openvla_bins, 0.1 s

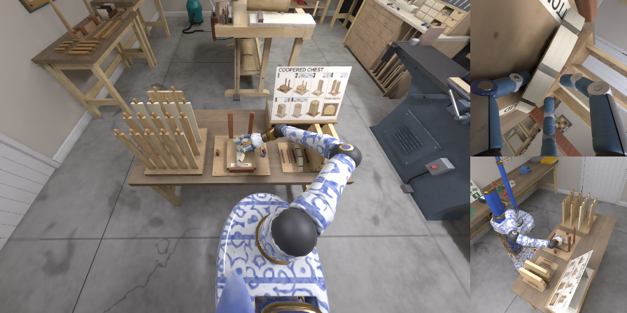R 30 -52 926, -82 33 47, -57 -42 -70, 47, tips 0 -39 145, 24 14 147, -23 14 146. Base. Head 0 58. Camera 809, 0 -53 -85

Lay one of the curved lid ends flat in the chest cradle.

128 128 128 128 128 128 184 128 121 126 132 130 128 124 130 128 128 128 128 128 128
